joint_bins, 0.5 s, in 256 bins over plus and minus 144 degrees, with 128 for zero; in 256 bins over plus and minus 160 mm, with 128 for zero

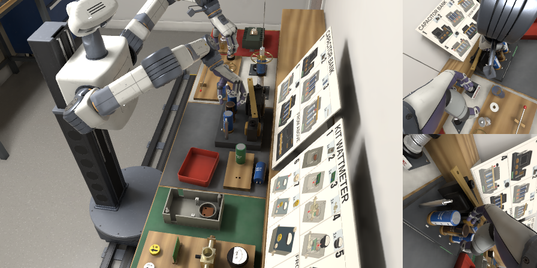R joints 123 -3 -112 92 84 -92 78, 523 22 125, 0 -51 -86, 100 -1 0, 50, tips 15 14 124, 24 79 125, 7 79 125, -10 40 66, -21 39 59. L joints 136 70 -111 118 104 -67 17, 468 253 204, 0 -1 -100, -85 53 0, 51, tips 15 -14 124, 24 -80 126, 7 -79 125, -10 -40 66, -21 -39 60. Torso joints 547. Base. Camera 674 -1024 986, -18 70 -69, 98 19 -7

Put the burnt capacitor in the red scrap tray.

124 129 130 128 124 126 129 133 128 128 128 128 128 128 128 128 128 128 128 128 128 128 128 128 128 128 128 128 128 128 134 128 128 128 128 128 128 128 128 128 128 128 128 128 128 128 127 128 128 128
